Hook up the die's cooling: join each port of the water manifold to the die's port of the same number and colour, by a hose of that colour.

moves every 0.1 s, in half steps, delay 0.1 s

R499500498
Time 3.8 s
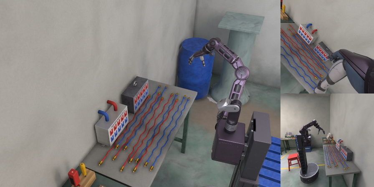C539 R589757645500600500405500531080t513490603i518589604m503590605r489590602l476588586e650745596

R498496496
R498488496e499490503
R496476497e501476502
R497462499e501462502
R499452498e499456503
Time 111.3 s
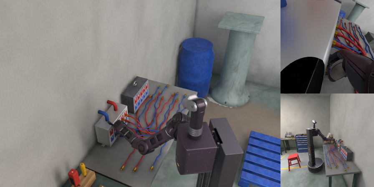C539 R449868586466594500559521578012t509528604i520552605m506553606r491536547l482535543e497820516

R494498498t506525490i498486495m499485493
R490498498t509538477i496478490m498477487r500500501l500499501
R484496497t512545466i495473485m497472481l500499500
R477496497m497471481
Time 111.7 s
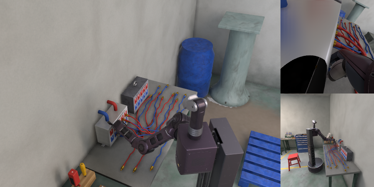C539 R449868586466594500559521578010t508530603i522552606m506553606r491536548l481535543e497820517

R473496497499500502500t513544466i494472484m498470480r500500499
R472496495i494471484
R467494495t514543467m498469480l500501500
R463494495501498503500t514543466i495471485m499470481
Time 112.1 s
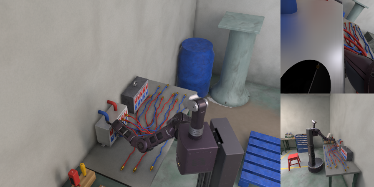C539 R447868586466594500560521577009t507532603i520553606m505554606r491536547l481535543e495818518

R460494496
hold
R469496496
hold
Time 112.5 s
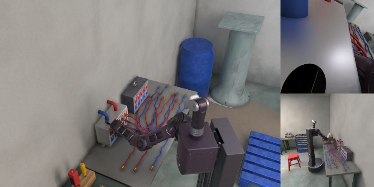C539 R445868586467594500561521576009t507534602i520555606m503556607r491536547l481535543e493816520

hold
hold
R488498497t507524488i497483494m501482493
R501498498t500499500i500499500m500499500
R503500497t500498500i500502500m500502500
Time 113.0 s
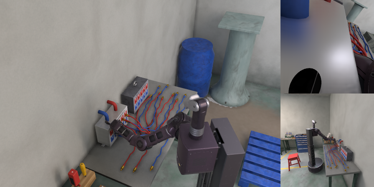C539 R445868586467594500561521576010t507534602i520556607m503556607r491536547l481535543e493817520

R502496494t500496500i500503500m500503500
R510478487501496503500t502488501i500507499m500508499r500500501l500500501e496502472
R518460477502492501500t504485502i499508498m501509498r500497503l501498504e492500451
R522460468504482502500i499505498m502506497r500498505l501499503e503508442
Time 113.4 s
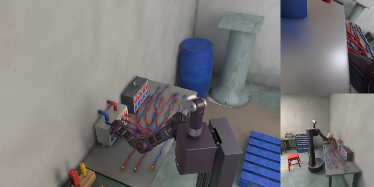C539 R445867585465594500559522578021t507528602i520561607m503562607r491536547l481535543e494818516

R521470466506468502500t503494501i500499499m502500498r500499503l501499504
R519480465507460503500t502498501m501495500r500500502
R516484461508458501500r500500502e555542478
R516488457508460501500t501500500i500498500l500500501e570548493
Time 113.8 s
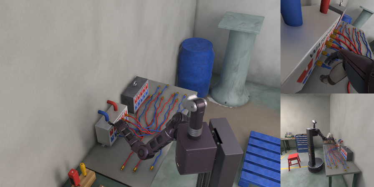C539 R450860579464593497543520588036t511517604i520564605m505566605r491534552l482534548e498822506

R515490450506458502500r500500502l500500501e581550504
R516490446505458504500e582544506
R515492443506458502500m501500500r500500502e578536505
R513496443507458503500e575530503
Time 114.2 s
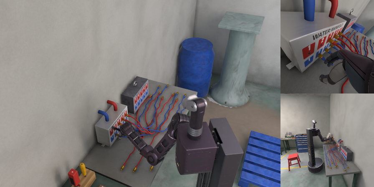C539 R452858570465593491517516597033t512517604i520562605m505563605r491534554l482534549e512831505

R512500440507458503500e575526508
R512502440507458503500l500499501e581522519
R513502438506458502500e577516519
R513504438506458502500e567512511
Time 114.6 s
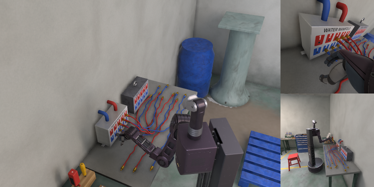C539 R455858559466593487489510599033t512517604i520562605m506563605r491534555l482533549e527836506

R512506440505460504500l501500500
R510508441507458505500
R509508443507460503500e557502520
R508512445507458503500e560498547
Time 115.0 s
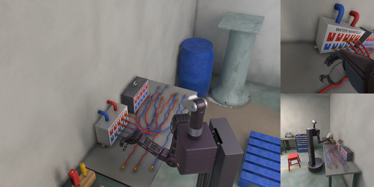C539 R457859547469593481462506592033t512517604i520562605m506563605r491534555l482533550e540838507

R507514447506458502500e561492571
R506516450506458502500e553488581
R506516455506458502500e543482583
R504518458506458502500e531482570
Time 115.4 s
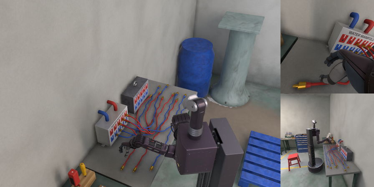C539 R459861536473594478437501578033t512517604i520562605m506563605r491534555l482533550e551837518

R503518462506458502500e522482555
R499520467506460502500e514484545
R499520471507460503500
R498520480506468502500
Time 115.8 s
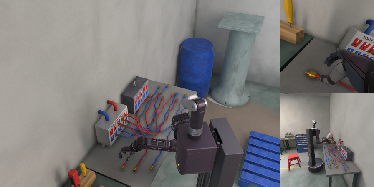C539 R460865529479594475418497557033t512517604i520562605m506563605r491534555l482533550e556834530

R497518486504478502500
R499514493502488501500
hold
hold
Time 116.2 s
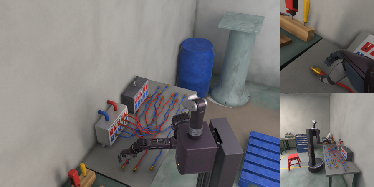C539 R460869526482595474410494543033t512517604i520562605m506563605r491534555l482533550e556832535

hold
R495512496
R492524492500498500500
R491532490
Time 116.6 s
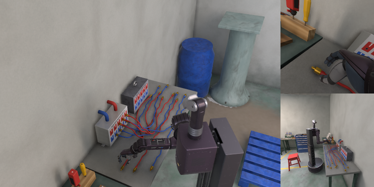C539 R459871526482595474410494542033t512517604i520562605m506563605r491534555l482533550e556832535

R492532488
R493526491
R495518491
hold
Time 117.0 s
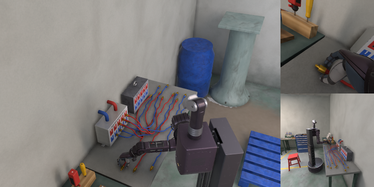C539 R458876524482595474409494541033t512517604i520562605m506563605r491534555l482533550e554833532

hold
hold
R500502500t500504500i500496500m500495500
R502504501
Rt500504500i500496500m500495500
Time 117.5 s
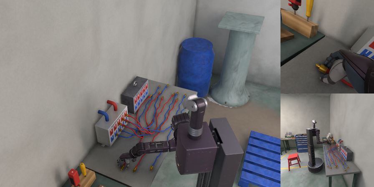C539 R458877524482595474409494542030t512518604i520560605m506560605r491534555l482533550e554833532

Rt500504500i500496500m500495500
Rt500504500m499494499
Rt500504500i500496500
Rt500504500i500497500m499494499
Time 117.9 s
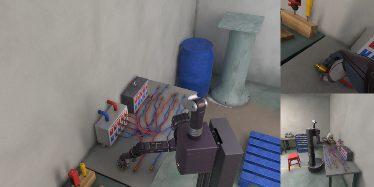C539 R458877524482595474409494541021t513522604i520555605m506556605r491534555l482533550e554833532

Rt500504500i500496500m500495500
Rt500504500i500496500
Rt499500500i500501500m500496500
Rm500495500
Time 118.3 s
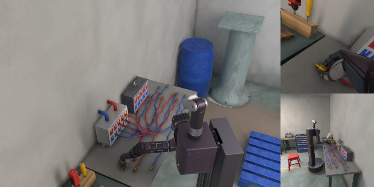C539 R458877524482595474409494542015t513524605i520553605m505551605r491534555l482533550e554833532

Rm500495500
Rt500506499i500498500m500498499
Rt501515496i499493498m500496497r500500498l500500499
Rt502522492i499490497m499492495l500500498
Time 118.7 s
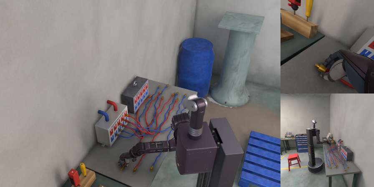C539 R458877524482595474409494542015t513525605i520553605m506550605r491534555l482533550e554833532

R500492496500502500500t502521492i498490497m499490495r500500497
R495470496500506500500l501500498
R489452495502514501500t502516494i498491497m500491496r500500498l501501498
R486448498503526499500t502513496i499492498m500492497r500500498
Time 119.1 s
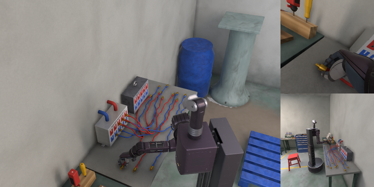C539 R457874524481595475410494544012t512527604i519553605m505551605r492533552l482533547e554833531

R484454502503536499500t502514496r500500498l500500498e477516456
R484458508503542499500t502516494i499491497m499491496r500500498l500500498e471512466
R483462515504542500500t503519493m499490495r500500498e467508480
R485466520504542500500t503520492i499490496r500501498l500501498e465504490
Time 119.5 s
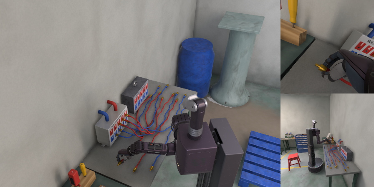C539 R454865526477595482423493564012t512526604i520552605m506550605r492533550l482534545e551836524

R486468527504542500500e463502489
R489470532504540500500t503519493r500501499e462502482
R491474537504540500500e463504476
R493476543504542500500e461506453
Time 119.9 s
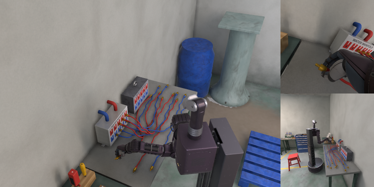C539 R452859532473596491443492582012t512527604i520552605m506550605r492534548l482535543e544837522

R497478549504542500500t503520493i498491497r500501499e459506428
R502480553503542497500e454502418
R508484558503540497500e454498429
R510486563505540498500e453494447
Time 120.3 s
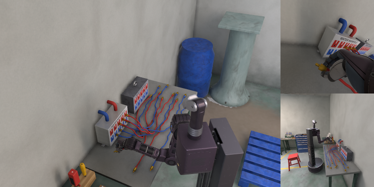C539 R451855542472596500468490594012t513527604i520553605m506550605r492535547l482535543e536838510

R513490566505542498500e454490461
R515490567505542498500e454488474
R518492566504540500500t502516494i499491497m499492496r499501499e455488483
R520492567504540500500t502518493i499490497m499491496e456488492
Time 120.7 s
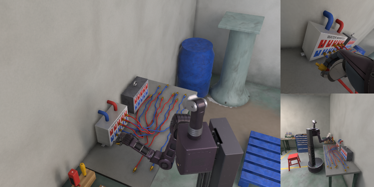C539 R454853555475596510496488599012t514527604i520553605m505550605r492535547l482535543e527836502

R520492565504540500500t501513496i499493498m499494497e453486498
R521494563505542498500t500515495i499492497m500494497e451482503
R519496558505542498500e452480506
R516498555505542498500t499514496i499492498e449478507
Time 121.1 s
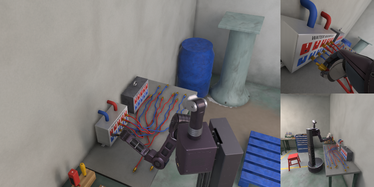C539 R458852569480596519523486596012t514526604i520553605m505549605r491536547l482535543e518833501

R509498550504538500500e448476511
R500498546504536500500t499516495i499491498e445474516
R485498541504526500500t500518494i499491497m499492497e446470521
R466498534503514499500t500520492i498490496m499491496e444464520
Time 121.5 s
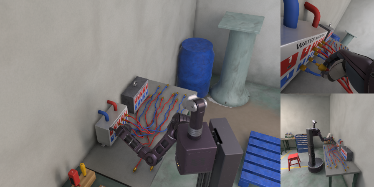C539 R459852579486595526547483587012t514526605i520553605m505549605r491536547l482535543e508828503

R465498522e457470514
Rm500492496
R496498500
hold
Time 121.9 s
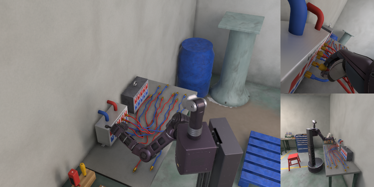C539 R454852583487595527550482585012t514527604i519553605m505549605r491536547l482535543e499823506

Rt499513496i500492498m500495497l500501500
R501496498
R490496498t498513496
R482494497e479484498
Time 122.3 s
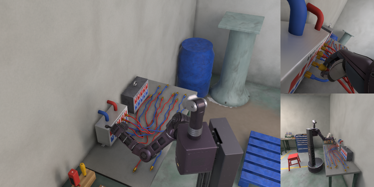C539 R454852583487595527549482585013t513526604i520553605m505550605r491536547l481536543e499823506

R481494499e476482496
R487496501i499493498e480484496
R492498503499498502500t500514496e487490499
R495500507501492503500t500515495m500493497e496496498
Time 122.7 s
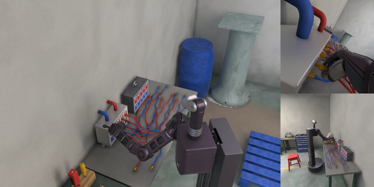C539 R450852583487595527549482585013t512526604i520552605m505550605r491536547l481536543e496820505

R497502507504480506500t500514496m500494498e520516500
R497502507505470509500t501515495m500493497e539532506
R496502505506474507500t502517494i498492497m500492496e536528508
R495500502503486503500t503519494i498491497m499491496
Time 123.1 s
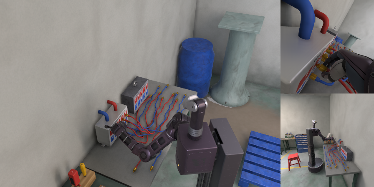C539 R450852585480594527538483591012t511526604i520552605m505550605r491536547l481536543e499822505

Rt503520493i498490497
R494498500
Rt504520493
R499498497
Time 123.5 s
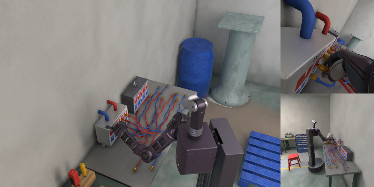C539 R450852585479594527536482592012t511526604i519552605m504550605r491536547l481536543e501824505

R507500494500500500500e510508502
R512500492e518512503
R517500492e522514505
R514498493e516510503
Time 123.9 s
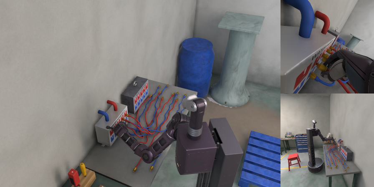C539 R451852584479594526536482592012t513526604i519553605m504549605r491536547l481536543e503825505

R510498496
Rt500517494i499490496m501494497
Rt500515495i499491497
Rt500517494
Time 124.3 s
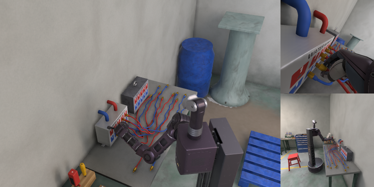C539 R452852584478594527536482592012t513526604i519553605m505549605r491536547l481536543e505827506

Rt500519493i499490496m499492496
R498498499t500520493i499489496
R495496502
R490496504
R489498506
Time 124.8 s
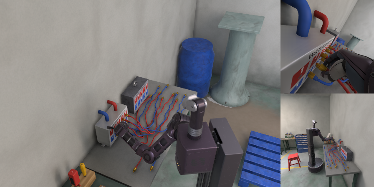C539 R452852584479594527536482592012t513526604i520553605m505549605r491536547l481536543e504826506

R488500502
R491500501501498503500
R494500500
hold
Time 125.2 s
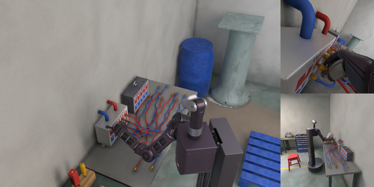C539 R450852585478594527536482592012t513526604i520553605m505549605r491536547l481536543e503825507

hold
R496498498
R490498498501502498500t503532485i497483493m500486493r500500501l500499500
R481498499499504497500t507545469i496475487m499478486
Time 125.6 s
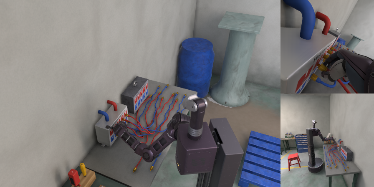C539 R449852585478594527536482592012t512526604i520552605m505549605r491536547l481536543e503825508

R475498498t508546467i496473486m498477485
R472500499
R470500498r500500499
R466500499i496472485
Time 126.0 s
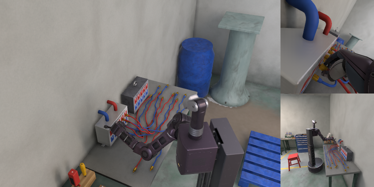C539 R448852585480594527538482591010t512528604i519553605m504549605r491536548l481535543e500823509

R461502499t509545466i497474487
R457504499
hold
R465502496
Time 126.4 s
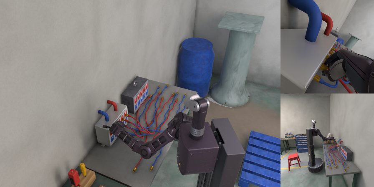C539 R446852586481594527539482590010t511530603i519555605m504551605r491536547l481535543e498822510

hold
hold
R486500498t504525488i499484495m501486494
R501500498t500499500i500499500m500499500
